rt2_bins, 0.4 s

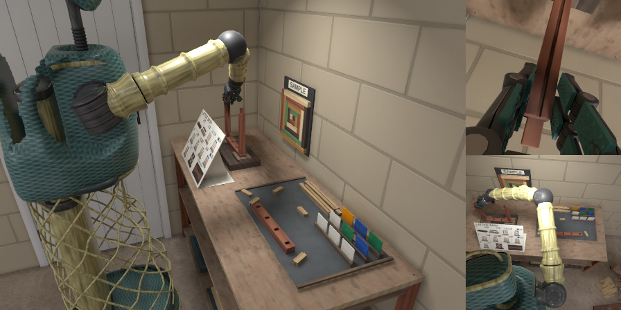R 743 409 1109, 2 71 -71, -100 3 0, 27. Base. Camera 125 -1334 1670, 31 84 -44, 94 -35 -2

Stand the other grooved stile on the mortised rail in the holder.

0 128 128 124 128 128 128 255 128 128 128
